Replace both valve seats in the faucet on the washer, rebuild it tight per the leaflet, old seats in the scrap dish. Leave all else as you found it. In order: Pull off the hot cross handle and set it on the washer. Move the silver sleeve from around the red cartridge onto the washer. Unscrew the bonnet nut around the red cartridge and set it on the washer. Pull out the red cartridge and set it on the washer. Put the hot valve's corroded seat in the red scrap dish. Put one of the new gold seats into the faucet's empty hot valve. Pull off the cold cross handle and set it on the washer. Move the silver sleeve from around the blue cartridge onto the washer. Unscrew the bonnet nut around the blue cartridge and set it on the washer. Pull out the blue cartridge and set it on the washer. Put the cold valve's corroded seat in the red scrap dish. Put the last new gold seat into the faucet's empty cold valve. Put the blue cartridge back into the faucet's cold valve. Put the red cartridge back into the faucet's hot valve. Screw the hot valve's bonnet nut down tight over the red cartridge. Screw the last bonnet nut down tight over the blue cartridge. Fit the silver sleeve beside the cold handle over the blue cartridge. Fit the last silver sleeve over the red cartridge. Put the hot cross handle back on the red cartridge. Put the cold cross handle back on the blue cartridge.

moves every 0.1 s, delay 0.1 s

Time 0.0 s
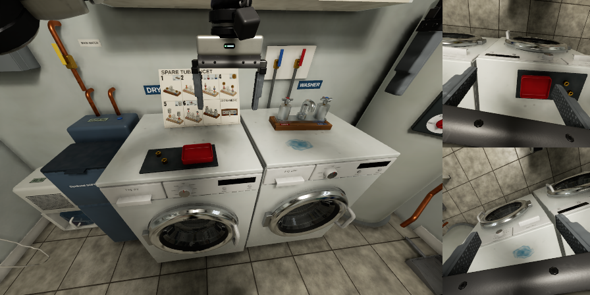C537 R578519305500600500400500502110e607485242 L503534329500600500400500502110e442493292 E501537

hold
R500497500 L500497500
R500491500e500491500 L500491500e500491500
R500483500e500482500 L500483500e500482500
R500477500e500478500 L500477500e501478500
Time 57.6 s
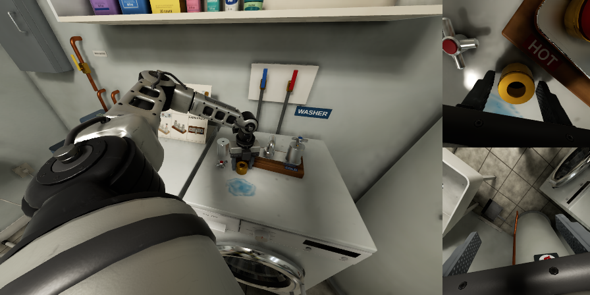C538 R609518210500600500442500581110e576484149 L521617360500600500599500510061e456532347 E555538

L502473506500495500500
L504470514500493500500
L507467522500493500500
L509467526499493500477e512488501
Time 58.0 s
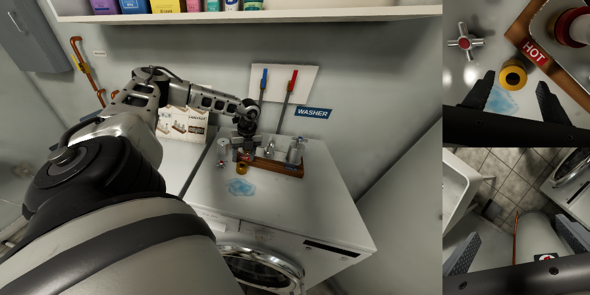C538 R609518210500600500442500581110e576484149 L522604364500600501599500517061e454529347 E555538

L510467529500493500500
L510470530500493501500
L509473530500492500500
L508479525500492500500
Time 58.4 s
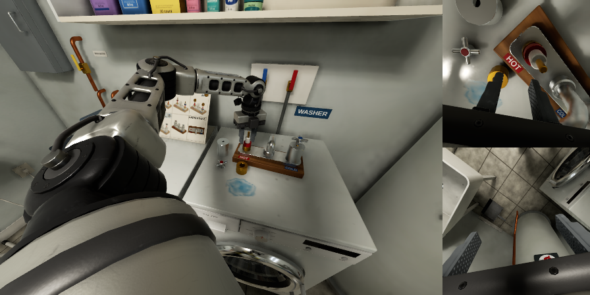C538 R609519210500600500442500581110e576484149 L526590376500600500596500527038e461525347 E555538

L506486517500493500500
L503493509501495500500
L501497504501497500500
hold
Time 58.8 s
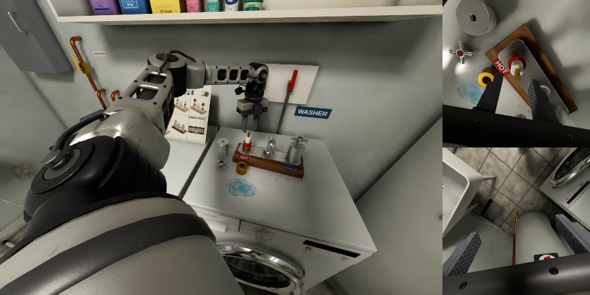C538 R609519210500600500442500581110e576484149 L529583384500600499593500537038e467523347 E555538

hold
hold
L499517500
L499532501
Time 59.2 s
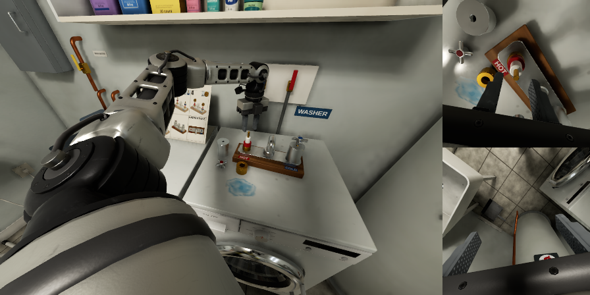C538 R609519210500600500442500581110e576484149 L529584384501600500592499538038e467523347 E555538

L500531501
L501522500
L500514500
L500509500
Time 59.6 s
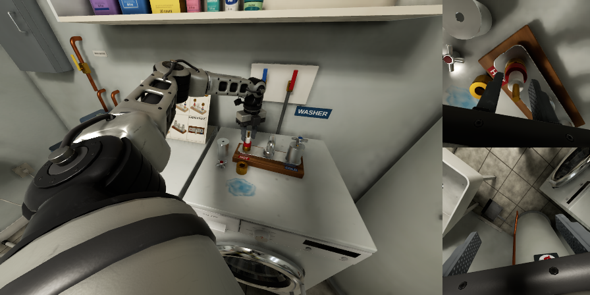C538 R609519210500600500442500581110e576484149 L529595384500600500592500538038e468527348 E555538

L500504500
hold
L500500500500500500462
hold
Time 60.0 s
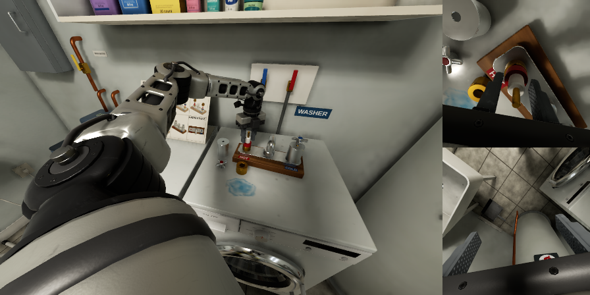C538 R609519210500600500442500581110e576484149 L529597384500600500592500538038e468528348 E555538

hold
hold
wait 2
L500491500
L498483502500501500500
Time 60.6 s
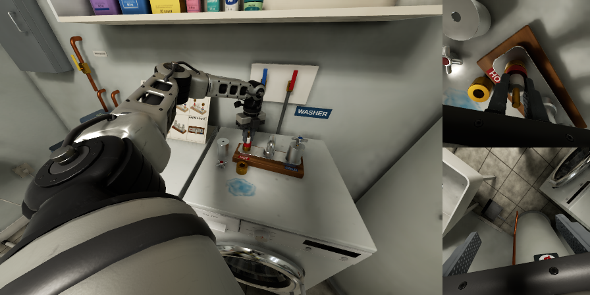C538 R609519210500600500442500581110e576484149 L529598385500600500592500538021e468528348 E555538

L490485510500504500500
L481493520500508500500
L474506528500509500500
L470516532500510500500e498507501
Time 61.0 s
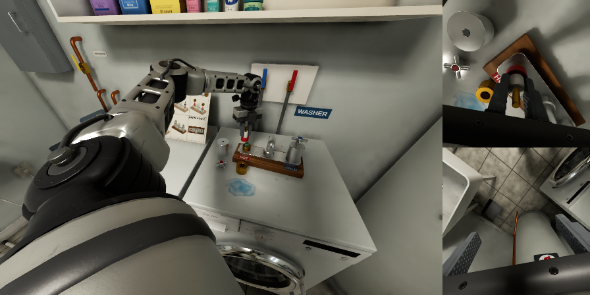C538 R609519210500600500442500581110e576484149 L526592388500600500594500534021e466527348 E555538

L470524533500510500500e503510501
L473528530501509500500
L480529522501510500500
L487528514500509500500
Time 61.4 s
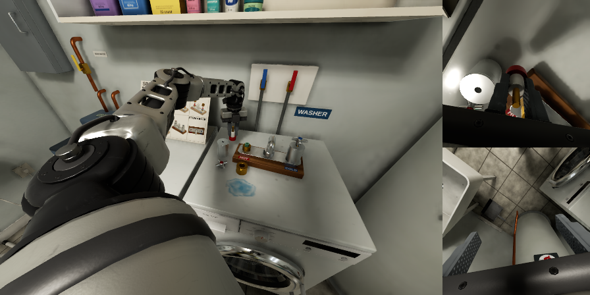C538 R609519210500600500442500581110e576484149 L511602403500600500598500518021e467532348 E555538

L494524507500506500500
L499519502501502500500
L500513500
L500508500
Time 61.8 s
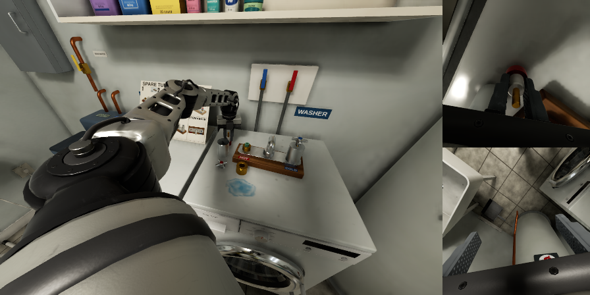C538 R609519210500600500442500581110e576484149 L508612407500600500600500509021e470538348 E555538

L500504500
hold
hold
L500501500500500500515
hold
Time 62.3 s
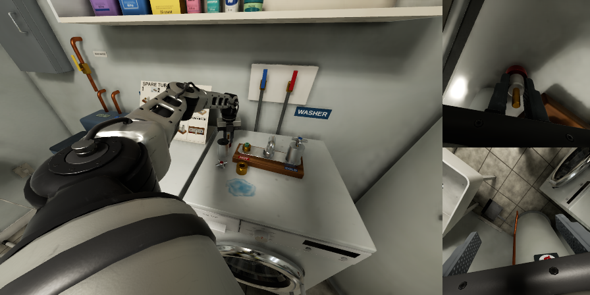C538 R609519210500600500442500581110e576484149 L508615407500600500600500509021e471539348 E555538

hold
hold
L500494500
L500485500
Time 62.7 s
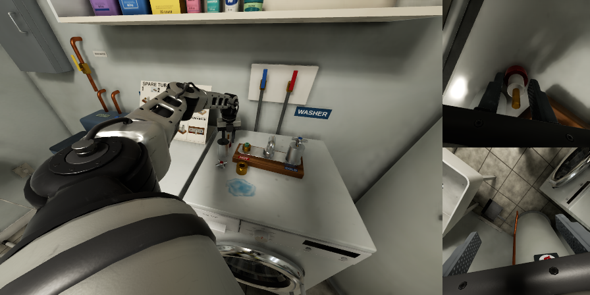C538 R609519210500600500442500581110e576484149 L508615407500600500600500509036e471539348 E555538

L502474498
L505465494
L514463485
L524468474
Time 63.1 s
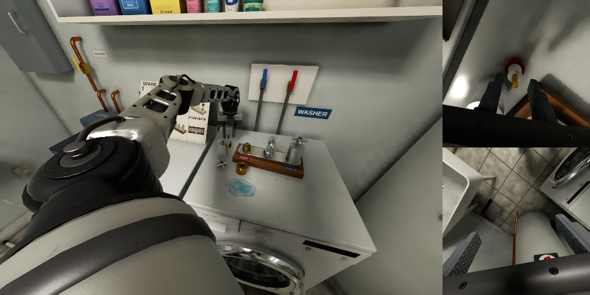C538 R609519210500600500442500581110e576484149 L509605405500600500600500509036e467534348 E555538

L532478465
L536491461e505490500
L532501466e509494500
L522507476e508498500
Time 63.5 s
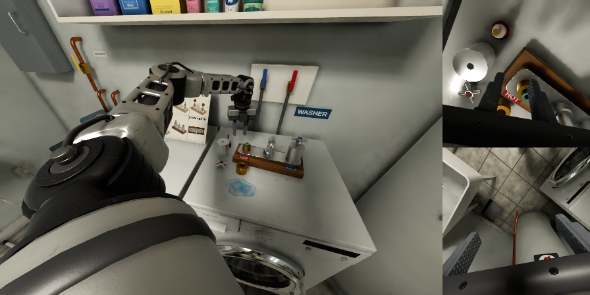C538 R609519210500600500442500581110e576484149 L522595391500600501600500509036e466528348 E555538

L512507487499500500500
L505503495
L501501499
hold
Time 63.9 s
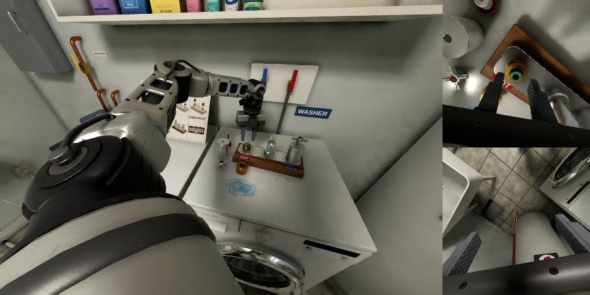C538 R609518210500600500442500581110e576484149 L528596385500600500600500509036e468527348 E555538

hold
L500508500
L499516499
L499515499
L500510500
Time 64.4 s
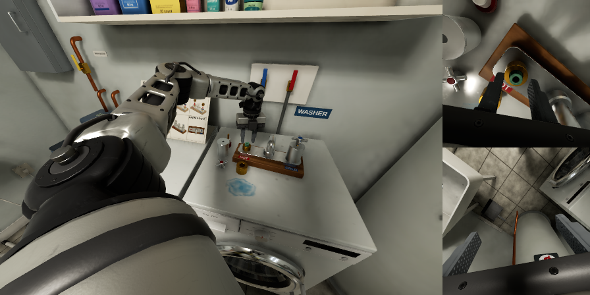C538 R609518210500600500442500581110e576484149 L528599384500600500600500509036e468528348 E555538

hold
hold
L500500500500500500464
hold
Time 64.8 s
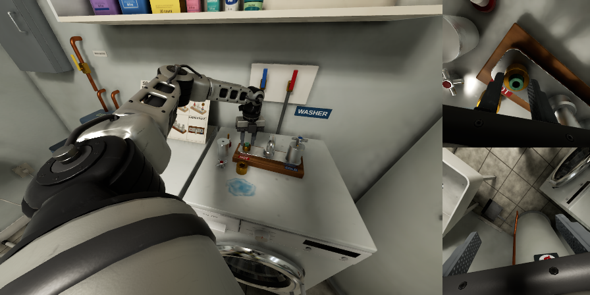C538 R609518210500600500442500581110e576484149 L528603384500600500600500509036e469529348 E555538

hold
hold
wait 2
L500494500
L498488499
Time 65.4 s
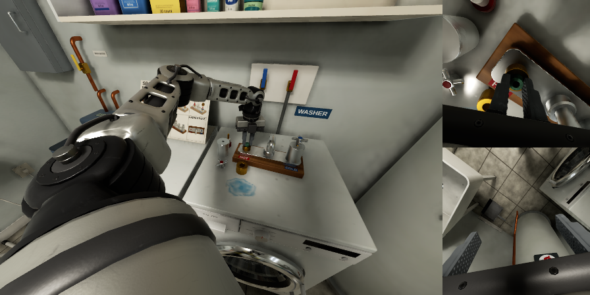C538 R609518210500600500442500581110e576484149 L528603384500600500600500509019e469529348 E555538

L486487497
L471489496
L457493494
L448496491
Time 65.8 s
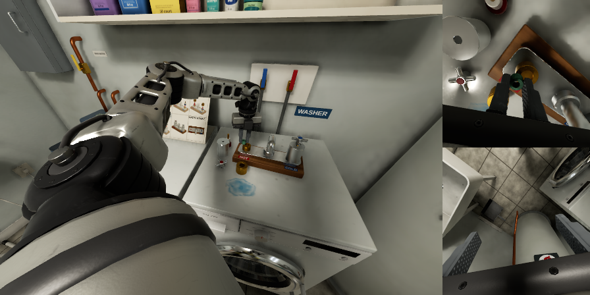C538 R609519210500600500442500581110e576484149 L524598383500600500600500509019e461528347 E555538

L445499490
L445500491
L445500491
L445501491
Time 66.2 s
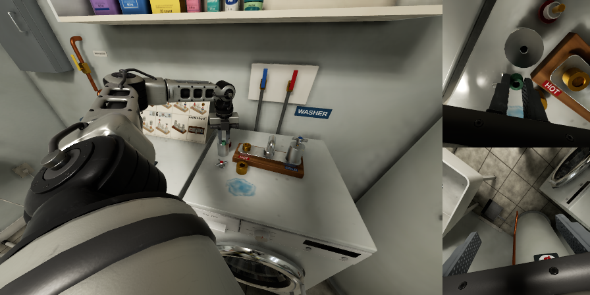C538 R609518210500600500442500581110e576484149 L499597379500600500600500509019e438532341 E555538

L445501491
L445502491e463521469
L445503491e467523467
L446503491e471520466
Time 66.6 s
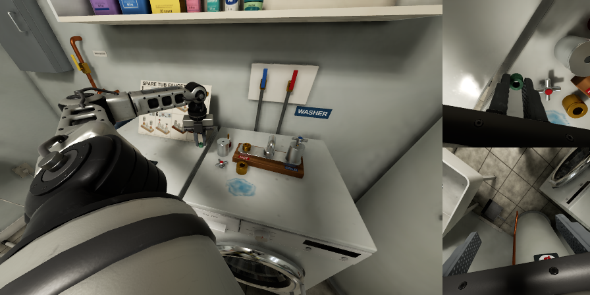C538 R609518210500600500442500581110e576484149 L477597376500600500600500509019e419541328 E555538

L445503491e475516466
L445503491e478512466
L445504491e481511466
L445505491e484508468
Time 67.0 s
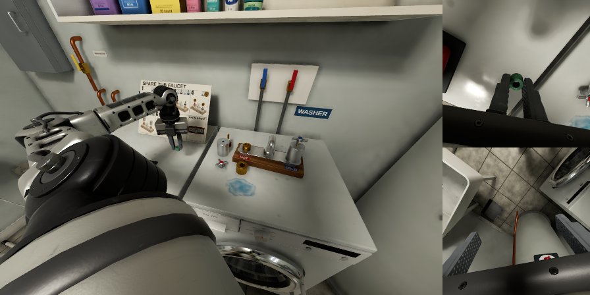C538 R609518210500600500442500581110e576484149 L450598371500600500600500509019e407549313 E555538

L445505491e487506470
L446505492e489504472
L447507491e491502475
L449509492e493501479
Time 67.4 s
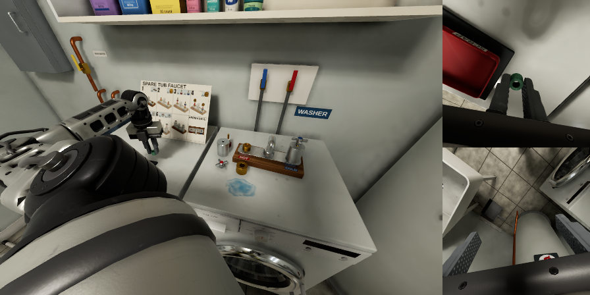C538 R609519210500600500442500581110e576484149 L425601367500600500600500509019e401552299 E555538

L461509494e496501485
L476509496
L489506498
hold
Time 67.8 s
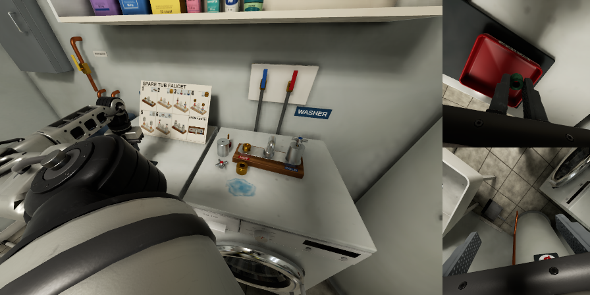C538 R609519210500600500442500581110e576484149 L408605364500600500600500509019e399553293 E555538

hold
hold
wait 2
L501499501
hold
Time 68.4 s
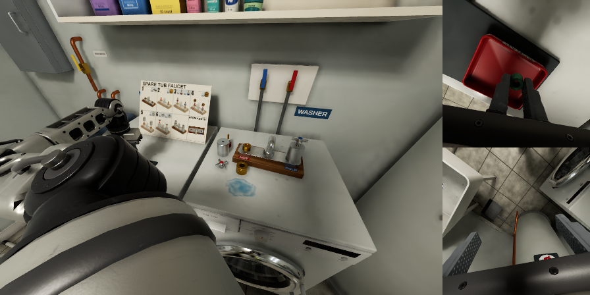C538 R609519210500600500442500581110e576484149 L407605364500600500600500509019e399553292 E555538

hold
hold
L501513498
L501524497
L500522498
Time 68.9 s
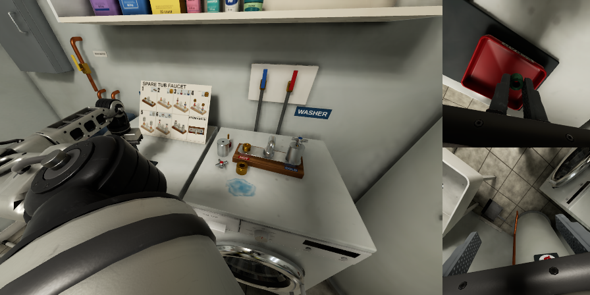C538 R609519210500600500442500581110e576484149 L408606364500600500600500509019e399553292 E555538

L500515499e501507497
L500510499
L499506500
L499503500
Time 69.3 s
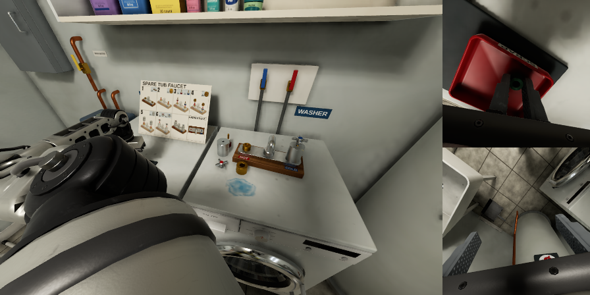C538 R609519210500600500442500581110e576484149 L408615363500600500600500509019e399555292 E555538

hold
hold
L500500500500500500511
hold
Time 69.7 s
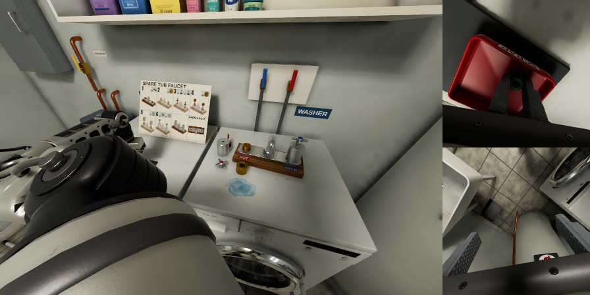C538 R609519210500600500442500581110e576484149 L408615363500600500600500509019e399555292 E555538

hold
hold
L500497500
L500492500
L495488499
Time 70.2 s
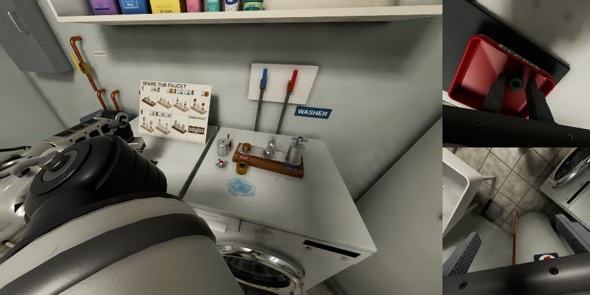C538 R609519210500600500442500581110e576484149 L408615363500600500600500509030e399555292 E555538

L486488499
L474491499
L464492499e499497497
L457493498500500500505e499497499
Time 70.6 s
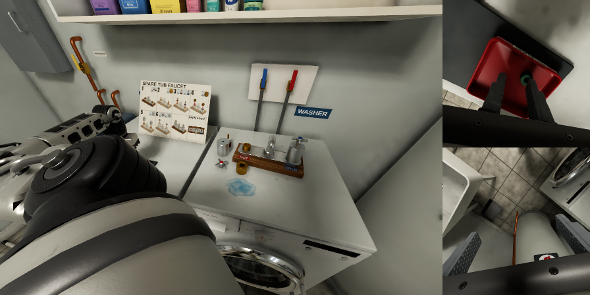C538 R609519210500600500442500581110e576484149 L401610363500600500600500509030e398553291 E555538

L455494498e499494503
L456495498e500494505
L458497498e501495507
L465501499
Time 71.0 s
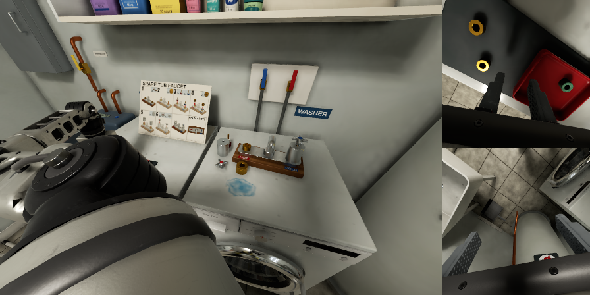C538 R609519210500600500442500581110e576484149 L382607362500600500600500509035e398551292 E555538

L477503500
L488503500
L496501500
L499500500
